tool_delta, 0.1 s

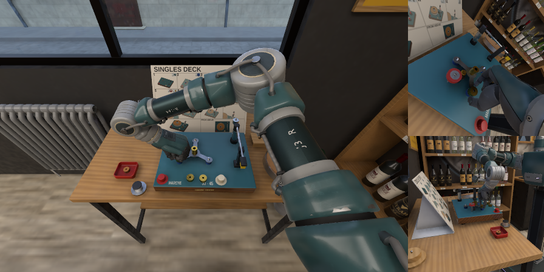R -90 460 349, 0 100 0, 99 0 11, 18, tips 16 24 124, 15 70 126, 6 44 70, -10 41 61, -22 39 55. Base. Camera 1343, 0 71 70, 100 0 0

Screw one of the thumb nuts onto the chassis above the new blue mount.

R500501500500500449501t500500500i500500500m500500503r500499503l501500501
